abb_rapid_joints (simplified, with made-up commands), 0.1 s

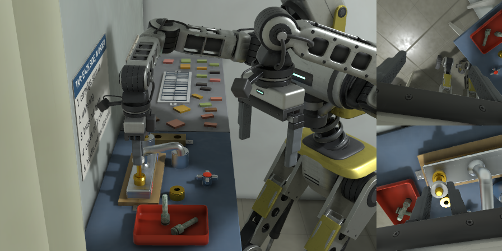R joints 103 23 -104 75 -76 85 -95, 524 -110 119, 0 0 -100, -57 -82 0, 28. L joints 127 43 -104 73 113 -109 30, 477 293 317, 0 0 -100, 0 -100 0, 110. Torso joints 335. Base. Camera 1023 858 728, -50 -75 -43, -83 56 0
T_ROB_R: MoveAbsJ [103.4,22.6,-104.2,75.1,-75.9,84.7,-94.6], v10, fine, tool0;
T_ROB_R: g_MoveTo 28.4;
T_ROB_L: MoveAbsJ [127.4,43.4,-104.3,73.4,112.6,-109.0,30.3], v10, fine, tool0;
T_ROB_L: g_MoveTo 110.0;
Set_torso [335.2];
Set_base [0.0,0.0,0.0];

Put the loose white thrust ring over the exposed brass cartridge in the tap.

T_ROB_R: MoveAbsJ [100.5,22.8,-105.3,75.9,-77.9,81.7,-94.0], v200, fine, tool0;
T_ROB_R: g_MoveTo 20.5;
T_ROB_L: MoveAbsJ [127.4,43.5,-104.3,73.5,112.6,-109.0,30.4], v10, fine, tool0;
Set_base [-0.2,0.0,0.0];
